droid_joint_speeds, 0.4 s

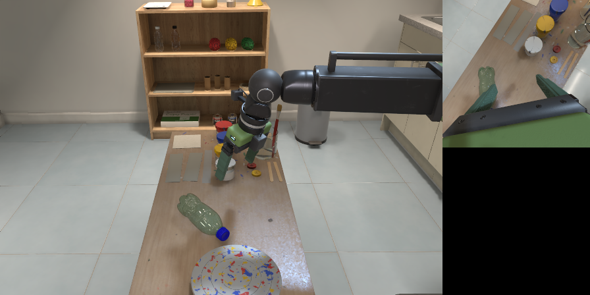R joints 6 208 -14 -75 41, 834 -148 133, 24 -26 -94, -71 -70 1, 100. Torso joints 613. Camera 860 658 644, 1 -87 -49, -100 0 -1

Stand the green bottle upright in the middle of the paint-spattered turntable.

[-0.20, 0.122, -0.13, -0.03, 0.38, 0.09, 0.000]
